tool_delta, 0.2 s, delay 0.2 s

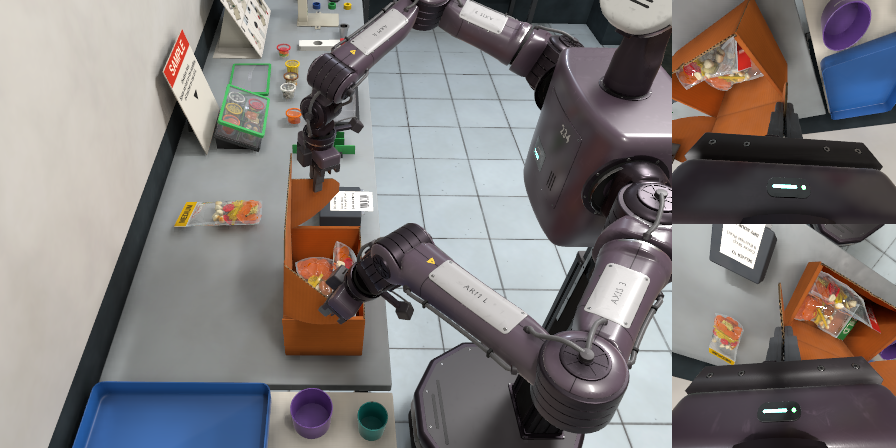R -32 826 940, -6 100 0, 51 3 -86, 2. L -3 847 615, -46 86 23, -49 -3 -87, 2. Base. Camera 1078, 1 71 70, 100 -2 0

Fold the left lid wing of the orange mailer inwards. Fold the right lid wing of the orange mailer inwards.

R504525504502494538498 L502465505481493469498 B500500500
